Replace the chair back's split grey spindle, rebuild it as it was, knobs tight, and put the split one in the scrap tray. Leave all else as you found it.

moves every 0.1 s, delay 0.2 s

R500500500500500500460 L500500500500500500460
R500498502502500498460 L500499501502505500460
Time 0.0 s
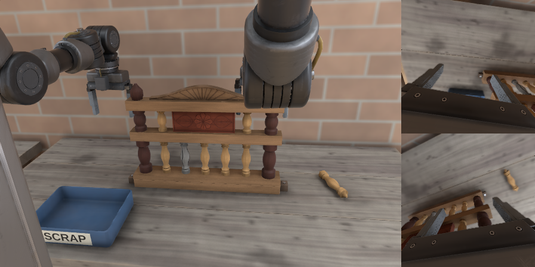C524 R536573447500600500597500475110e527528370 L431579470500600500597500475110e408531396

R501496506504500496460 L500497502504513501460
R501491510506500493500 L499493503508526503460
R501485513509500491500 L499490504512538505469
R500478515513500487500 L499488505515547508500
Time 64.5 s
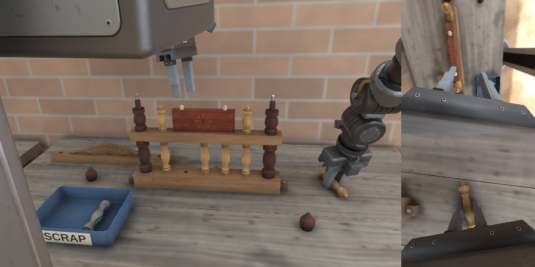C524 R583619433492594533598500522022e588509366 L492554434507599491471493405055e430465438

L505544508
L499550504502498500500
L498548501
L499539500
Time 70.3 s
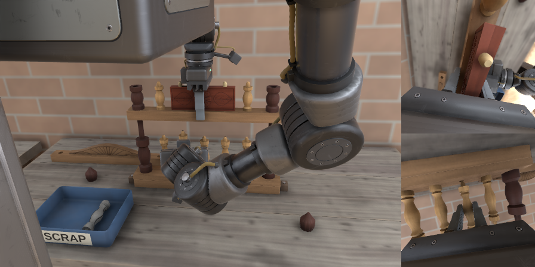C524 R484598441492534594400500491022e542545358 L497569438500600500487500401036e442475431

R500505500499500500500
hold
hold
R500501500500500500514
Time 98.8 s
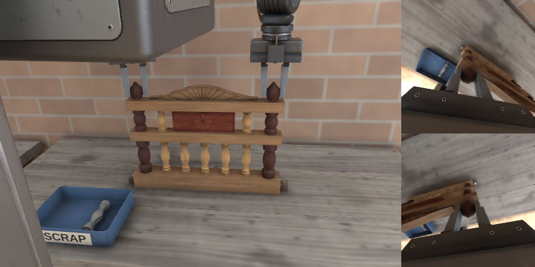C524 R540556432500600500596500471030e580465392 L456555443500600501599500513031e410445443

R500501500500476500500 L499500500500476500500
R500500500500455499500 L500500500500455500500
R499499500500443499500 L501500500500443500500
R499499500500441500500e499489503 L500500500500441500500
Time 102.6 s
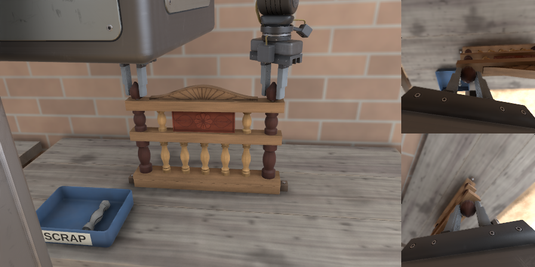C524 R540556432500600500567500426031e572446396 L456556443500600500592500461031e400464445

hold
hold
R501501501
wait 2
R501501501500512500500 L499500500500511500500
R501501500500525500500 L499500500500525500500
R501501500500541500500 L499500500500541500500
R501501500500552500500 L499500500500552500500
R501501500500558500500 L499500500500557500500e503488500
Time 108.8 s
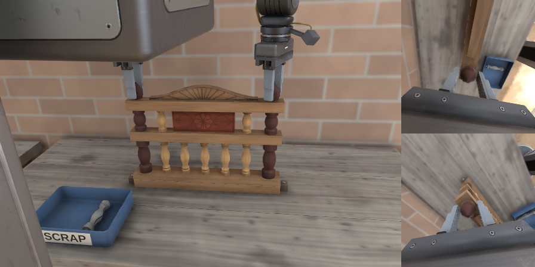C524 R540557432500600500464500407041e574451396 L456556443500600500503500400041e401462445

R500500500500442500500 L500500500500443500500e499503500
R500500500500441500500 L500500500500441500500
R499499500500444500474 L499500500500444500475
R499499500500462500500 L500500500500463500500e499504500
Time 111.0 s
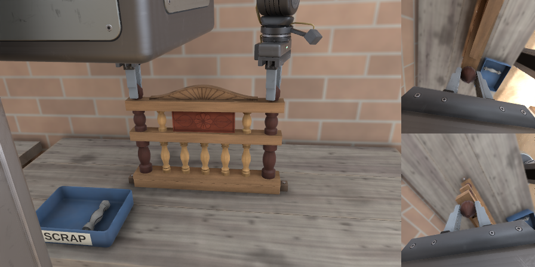C524 R540556432500600500448500415031e576455395 L456556443500600500485500401032e403456445

R500500500501555500500 L500500499500556500500
R500500500501555500500 L500500499499555500500e507487498
R500500500500555500500 L499500498499555500500
R500500500500555500500 L499500498499555500500
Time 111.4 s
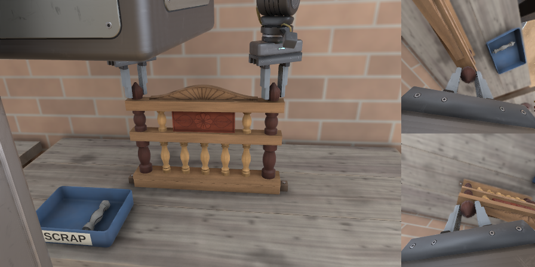C524 R540556432500600500403500475031e578458394 L456556443500600500420500440032e405453445

R500500500500555500500 L499500498500555500500
R500500500500556500500 L499500498500556500500
R500500500500556500500e500499500 L499500498499556500500e503497499
R500500500501555500500 L498500498499555500500
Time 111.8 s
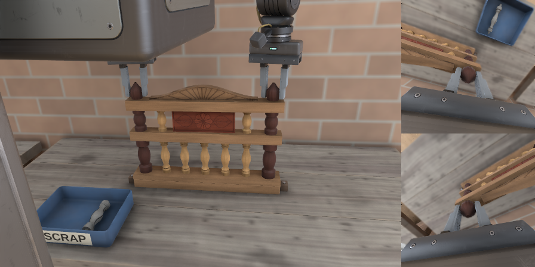C524 R540556432500600500419500558031e579464392 L456556443500600500403500523032e408448443

R500500500501555500500e499501500 L498500498499555500500e499503500
R500500500500555500500e499498501 L498500498499555500500e497504501
R500500500500555500500 L498500498499555500500
R500500500501555500500e500500500 L498500499499555500500e499499500
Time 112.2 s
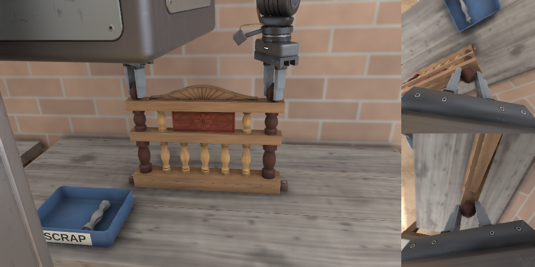C524 R540557432500600500483500599031e579463393 L456556443500600500446500584032e408448443

R500500500501555500500e500496501 L497500499499555501500
R500500500500555500500 L497500499500555501500e498504501
R500500500500555500500e501504500 L497500499500555501500
R500500500500555500500e500500500 L497500500499555501500e497503501
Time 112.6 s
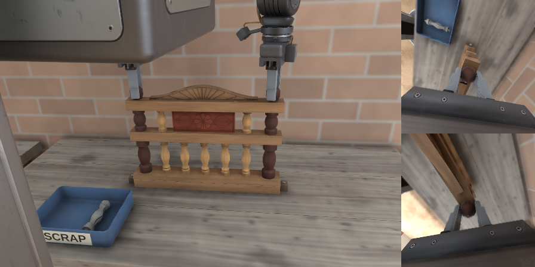C524 R540557432500600500548500588031e579463393 L456556443500600500511500599032e409447443

R500500500500556500500 L497500500499555501500
R500500500500556500500e501503499 L498500500499556501500
R500500500500553500500 L498500500500553501500
R500500500500546500500 L498500500500545501500
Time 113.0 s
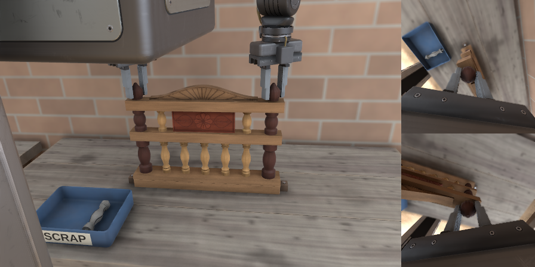C524 R540557432500600500598500520031e579464392 L456556443500600500583500556032e409447443

R500500500500535500510e500500500 L498500500500534501510
R500500500500518500500 L498499500500518501509
R500500500500500500500 L498499501500501501500
R500500500500475500500 L500499500500476500500
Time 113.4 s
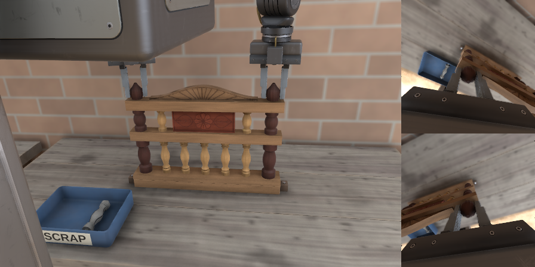C524 R540557432500600500596500471038e580465392 L456556443500600500599500511040e411444442

R500500500500454500500 L501500500500454500500
R499500500500443500500 L500501500500443500500
R499500500500442499500e496488504 L499500501500441500500
R499500500500442499500 L499500500500441500500
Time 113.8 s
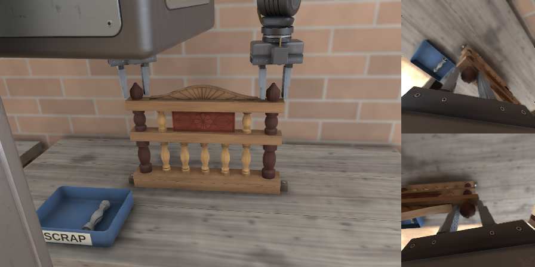C524 R541557432500600500597500523041e579463393 L456556443499600500581501558041e409447443

R500499500500441500500 L500500500500441500500
R500499500500441500500e497487502 L501499500500442500500
R500500499500441500500 L501500499500441501500
R500500499500440500500 L500500499501441501500
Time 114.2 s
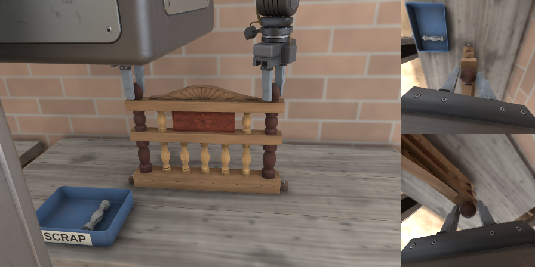C524 R540557432500600500559500581041e578460394 L456556443500600499523501597041e406451444

R500500500499441500500 L499501499501442500500e495511501
R500500500500441500500 L500500500501441500500
R500499500500442500500e494487503 L500500500500441500500
R500499500500441500500 L500499500500441500500
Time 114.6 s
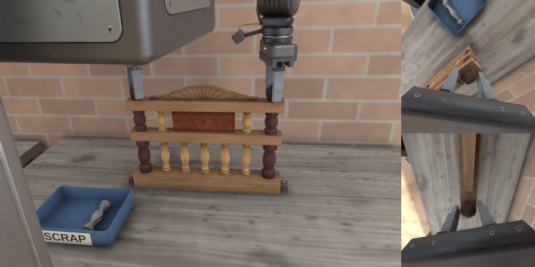C524 R540557432500600500470500596041e576454395 L456556443500600500436500577041e403457445

R500499500500442500500e498495501 L500500500500442500500
R499500499500441500500 L500500500500441500500
R500500500500441500500e502502499 L500500500500441500500e497506501
R500500500500442500500e502502499 L500500500500441500500e502497500
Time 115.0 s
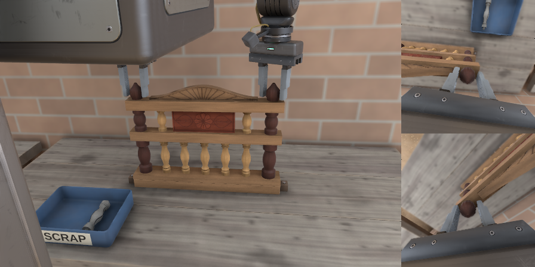C524 R540557432500600500415500552041e574451395 L456556443500600499401500516041e401461445

R500500500500441500500 L500500500500441501500
R500500500500441500500e499499501 L501500500500441501500e501497500
R500500500500441500500e499501500 L500500499500441500500e501499500
R500500500500441500500e500502500 L499499500501441500500
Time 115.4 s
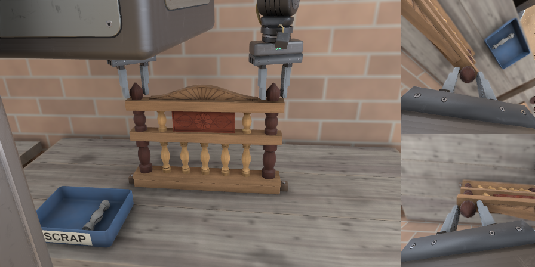C524 R540557432500600500407500464041e574451396 L456556443500600499428499431041e401462445

R500500500500441500500e500499500 L500499500501441500500e500501500
R500500500500441500500e502500499 L500500500500441500500e501499501
R500500499500441500500 L500501500500441500500
R500499499500441500500e500500500 L500500500500441500500e501497500
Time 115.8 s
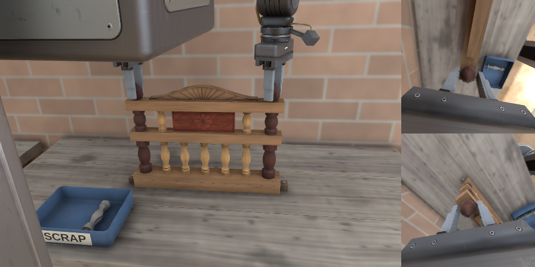C524 R540557432500600500454500411041e574451396 L456556443500600500492500400041e401462445

R500500500500442500500 L500500500500442500500
R500500500500441500500e498499501 L500499500500441500500e500502500
R500500500500444500474 L500500499500444500475
R499499500500462500500 L499500500500463500500
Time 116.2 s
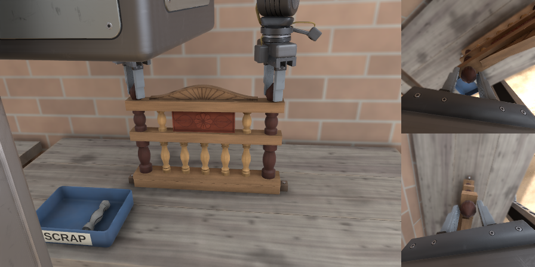C524 R541557432500600500534500406041e574451396 L456556443500600500568500426041e401462445

R500499500500482500500 L500500500500482500500
hold
L499500500
hold
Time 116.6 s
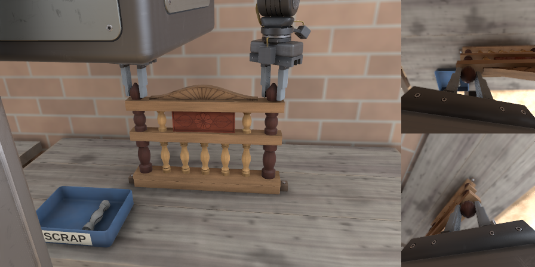C524 R540557432500600500572500431031e573449396 L456556443500600500593500464031e400464445

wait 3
R500500500500511500500 L499500500500511500500
R500500500500525500500 L499500500500525500500
R500500500500541500500 L499500500500541500500e503490501
R500500500500552500500 L499500500500553500500
